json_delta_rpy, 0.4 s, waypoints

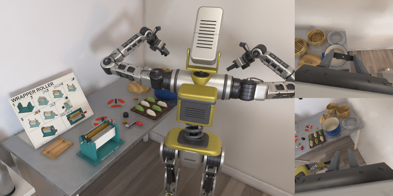R 360 -146 1179, 39 59 -71, 84 -55 0, 24. L 410 274 1226, 58 -40 -71, -57 -82 -1, 59. Base. Camera -1103 -65 1794, 82 25 -51, 28 -96 -1

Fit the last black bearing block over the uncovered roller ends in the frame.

{"right": {"position": {"x": -0.4, "y": -1.8, "z": 0.0}, "rotation": {"roll": 0.0, "pitch": 0.0, "yaw": 0.1}}, "left": {"position": {"x": 0.9, "y": -0.9, "z": -0.4}, "rotation": {"roll": 0.1, "pitch": 0.1, "yaw": 0.0}, "grip": 0.45}, "base": {"forward": -76.0, "left": -3.6, "turn_left": 4.6}}
